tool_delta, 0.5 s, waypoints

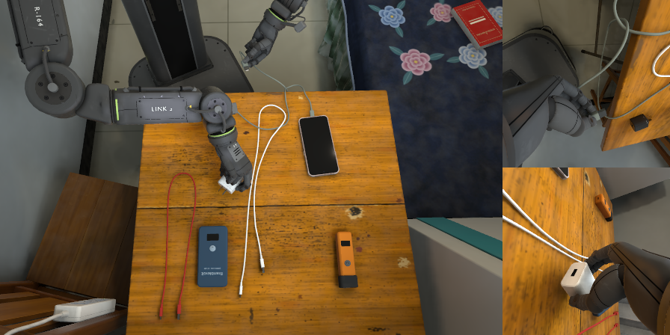R -48 857 273, -28 89 -36, 78 0 -62, 36, tips 13 13 105, 20 61 105, 7 61 105, -8 33 49, -18 34 44. L -14 859 608, -72 10 -69, -3 -99 -11, 2, tips 12 -31 104, 18 -46 105, 4 -45 105, -8 -36 47, -18 -35 42. Base. Camera 1551, 0 94 34, 100 0 0

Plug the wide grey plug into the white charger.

R594457442474500449485t505542482i498478493m497478491r500501499l500501499 L494492489508501506498t505470484i498515493m500515491r500500500l500500500
